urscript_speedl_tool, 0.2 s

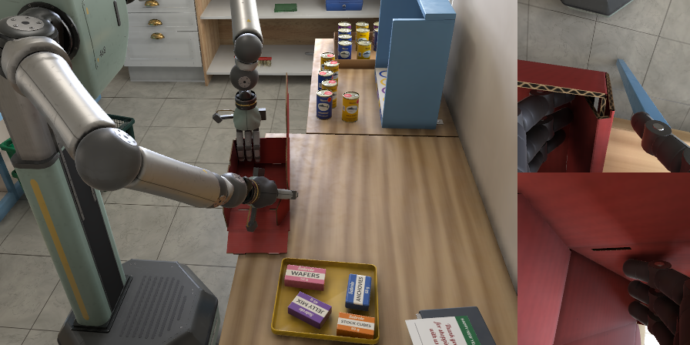R 14 804 1025, 48 58 66, -87 20 46, 50, tips 0 -38 145, 23 25 143, 0 30 147, -23 30 147. L -68 805 1239, 0 100 -1, -2 1 100, 52, tips 0 35 145, 23 -33 147, 0 -35 147, -23 -43 147. Base. Camera 1642, -3 58 81, 100 5 0

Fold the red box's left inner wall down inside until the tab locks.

speedl(in_tool([0.000, 0.000, 0.000, 0.00, 0.00, 0.00]), a=5) # right
rq_move(160) # right
set_thumb([0.000, 0.000, 0.000]) # right
set_index([0.000, 0.000, 0.000]) # right
set_middle([0.000, 0.000, 0.000]) # right
set_ring([0.000, 0.000, 0.000]) # right
speedl(in_tool([-0.013, 0.002, 0.000, -0.01, 0.02, 0.26]), a=5) # left
rq_move(159) # left
set_thumb([0.000, -0.013, 0.000]) # left
set_index([0.000, -0.011, 0.000]) # left
set_middle([0.000, -0.009, 0.000]) # left
set_ring([0.000, 0.000, 0.000]) # left
set_base([0.000, 0.000, 0.00])
